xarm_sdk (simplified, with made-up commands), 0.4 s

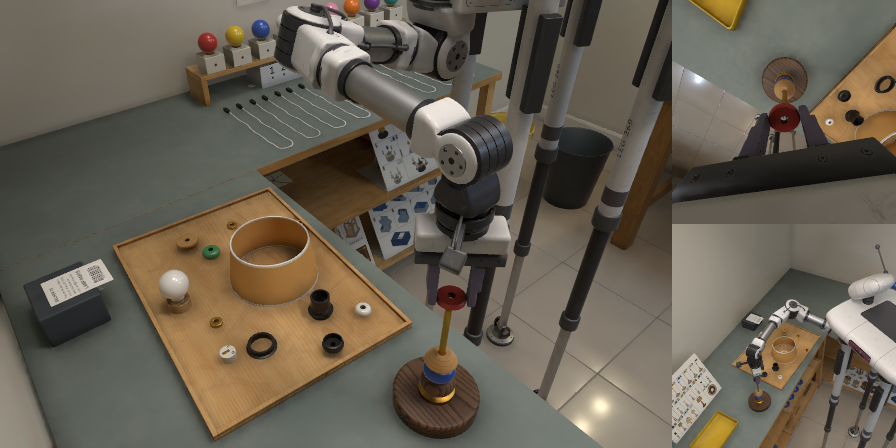R 367 539 246, 0 1 -100, 97 -23 0, 41. Base. Camera 580 1016 762, -10 -78 -61, -99 14 -3
arm.set_servo_cartesian([367.0, 539.1, 246.0, -179.8, -0.5, 76.6])
arm.set_gripper_position(318)
base.move(0.0, 0.0, 0.0)

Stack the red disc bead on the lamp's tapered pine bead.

arm.set_servo_cartesian([367.7, 538.2, 215.9, -179.7, -5.0, 76.6])
arm.set_gripper_position(273)
base.move(-0.2, 0.1, 0.0)
